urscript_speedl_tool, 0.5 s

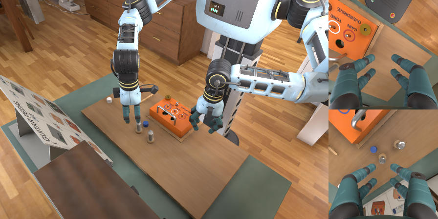R -85 547 515, 2 100 0, 12 0 -99, 30, tips 18 -23 131, 19 23 131, -19 23 131, -19 -23 131. L 170 554 485, 1 100 2, 97 0 -23, 34, tips 19 25 131, 19 -25 131, -19 -25 131, -19 25 131. Base. Camera 665, 4 71 71, 100 -5 0

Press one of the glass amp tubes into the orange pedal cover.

speedl(in_tool([-0.002, -0.003, 0.083, 0.00, 0.00, 0.00]), a=5) # right
rq_move(186) # right
set_thumb([0.000, 0.000, 0.000]) # right
set_index([0.000, 0.000, 0.000]) # right
set_middle([0.000, 0.000, 0.000]) # right
set_ring([0.000, 0.000, 0.000]) # right
speedl(in_tool([0.000, -0.001, 0.001, 0.00, 0.00, 0.00]), a=5) # left
rq_move(179) # left
set_thumb([0.000, 0.000, 0.000]) # left
set_index([0.000, 0.000, 0.000]) # left
set_middle([0.000, 0.000, 0.000]) # left
set_ring([0.000, 0.000, 0.000]) # left
set_base([0.000, 0.000, 0.000])
